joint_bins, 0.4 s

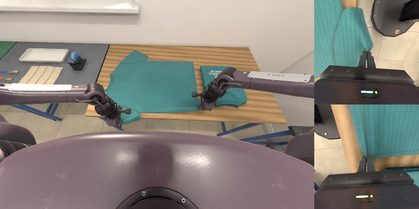R joints 92 55 -124 106 -58 -8 -131, 413 -272 35, 0 0 -100, 100 0 0, 4. L joints 86 62 -124 126 -59 -22 58, 301 240 33, 0 0 -100, -100 -1 0, 4. Torso joints 756. Base. Camera 117 3 666, 44 2 -90, 4 -100 0

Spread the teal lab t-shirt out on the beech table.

127 136 126 141 128 120 131 0 125 134 126 138 129 119 129 0 128 128 128 128
